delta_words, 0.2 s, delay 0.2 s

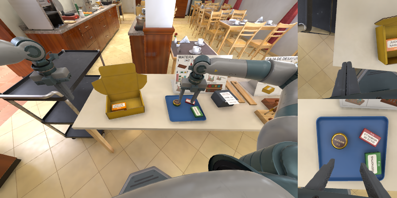R 243 500 432, 0 100 1, 99 0 -11, 68. L -433 409 379, 0 100 0, 97 0 23, 0. Base. Head -15 48. Camera 608, 0 74 67, 100 0 0

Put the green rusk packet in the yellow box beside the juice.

R right 97 down 20 near 21 ccw 14 L right 0 tipaway 0 open 5 B500500500 E501500
